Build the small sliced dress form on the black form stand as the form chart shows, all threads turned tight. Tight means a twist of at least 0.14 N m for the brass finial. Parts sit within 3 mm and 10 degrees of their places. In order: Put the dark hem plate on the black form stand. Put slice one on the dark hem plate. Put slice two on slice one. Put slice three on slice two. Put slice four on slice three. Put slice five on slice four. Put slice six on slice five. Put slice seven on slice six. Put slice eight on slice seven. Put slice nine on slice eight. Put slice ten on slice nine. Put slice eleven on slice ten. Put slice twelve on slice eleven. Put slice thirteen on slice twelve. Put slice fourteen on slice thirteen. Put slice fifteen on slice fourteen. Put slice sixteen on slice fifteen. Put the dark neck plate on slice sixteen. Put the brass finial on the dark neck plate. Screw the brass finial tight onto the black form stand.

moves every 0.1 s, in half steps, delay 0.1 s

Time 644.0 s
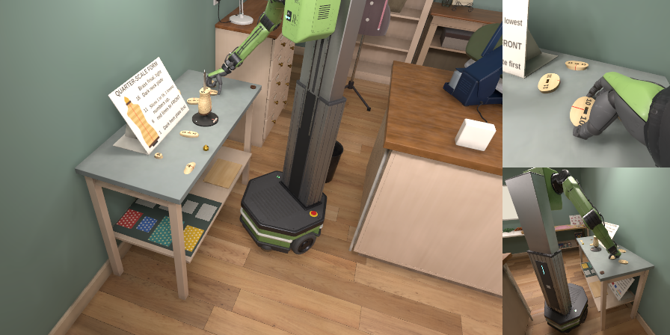C539 R461751724488587453403499523046t515506624i515589625m506543571r490540563e537655744

R495442492495488496500m500500497
R490426477494478498500t501513500m500500497r500500497
R487420461494470500500
R487422450493464502500m500500497r500501497
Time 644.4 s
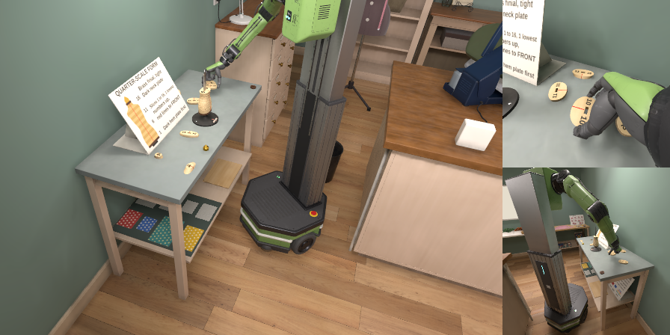C539 R459738720497586449400502510045t515506624i514589625m506543567r490540559e531642753

R485426445493462502500
R484428442493464502500m500500497r500501498
R485430440493464502500
R487430439492464503500
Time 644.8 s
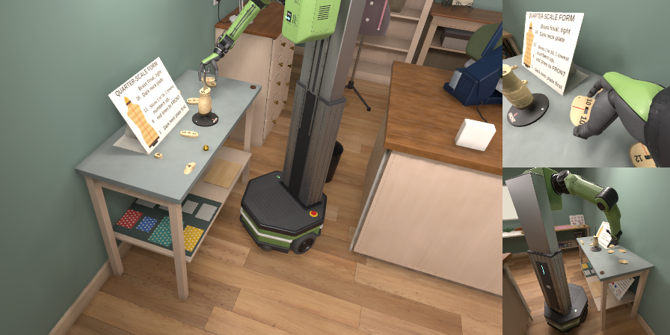C539 R457723708510584446401501483045t515506624i514589625m507543564r490541557e519629757

R488432437493464502500m500501499r500501499
R489432435494464500500
R489432435494462500500
R489430434496462500500
